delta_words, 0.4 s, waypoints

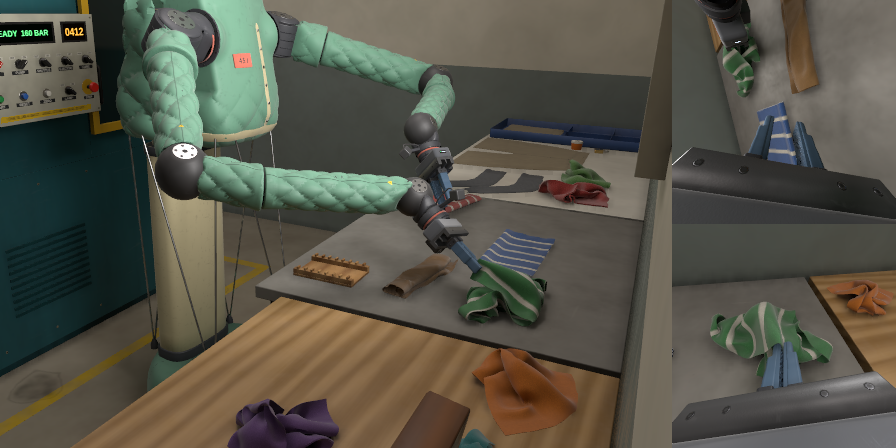R 305 513 1252, 60 55 -57, -54 -25 -81, 2. L 285 454 1547, 28 74 -61, -31 67 67, 29. Base. Camera 1393, 1 32 95, 100 -2 0

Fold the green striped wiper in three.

R left 3 up 9 away 2 tipleft 1 close 2 L right 0 tipaway 0 B500500500
